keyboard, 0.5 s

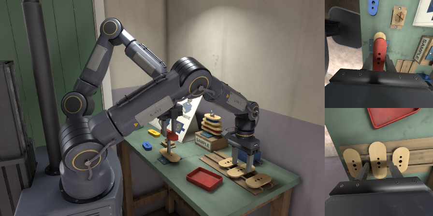R 293 486 819, 0 100 0, -50 0 86, 58. L 20 401 949, 0 100 0, 86 0 50, 33. Base. Camera 528, -1 29 96, 100 2 0

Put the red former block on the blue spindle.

L> f9 w1 x33
